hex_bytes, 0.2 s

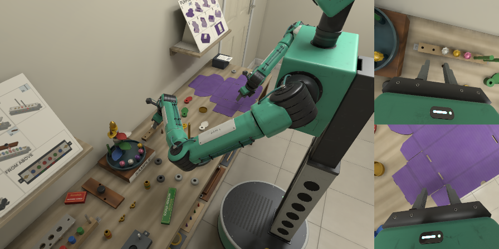R 348 894 1234, -24 91 35, 82 0 57, 50. L -170 879 961, -36 91 20, 49 0 87, 36. Base. Camera 975, 0 67 74, 100 0 0

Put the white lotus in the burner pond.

8008008008008008008BD89B8B08B67FC80A813ACD800800800
